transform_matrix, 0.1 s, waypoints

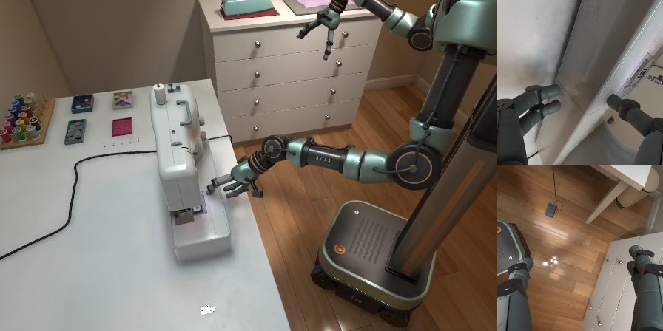R 531 -249 944, 33 28 -90, 91 -34 23, 126, tips 0 -75 146, 12 74 147, -12 74 147. L 491 486 804, 58 38 -72, 27 74 61, 59, tips 0 43 138, 12 -32 138, -12 -32 138. Camera 99 972 1540, 36 -60 -71, -86 -52 0
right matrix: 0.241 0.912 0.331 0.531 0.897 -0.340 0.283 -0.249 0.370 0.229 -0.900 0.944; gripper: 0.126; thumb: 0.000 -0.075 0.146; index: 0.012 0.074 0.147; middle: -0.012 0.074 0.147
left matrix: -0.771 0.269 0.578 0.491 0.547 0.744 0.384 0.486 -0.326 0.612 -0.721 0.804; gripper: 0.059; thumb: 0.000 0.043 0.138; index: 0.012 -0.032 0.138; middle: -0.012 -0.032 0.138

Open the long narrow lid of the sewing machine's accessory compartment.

right matrix: 0.241 0.913 0.330 0.533 0.898 -0.339 0.282 -0.247 0.369 0.229 -0.901 0.944
left matrix: -0.829 0.245 0.502 0.490 0.483 0.766 0.423 0.488 -0.281 0.594 -0.754 0.793; gripper: 0.024; thumb: 0.000 0.017 0.132; index: 0.012 -0.021 0.135; middle: -0.012 -0.021 0.135
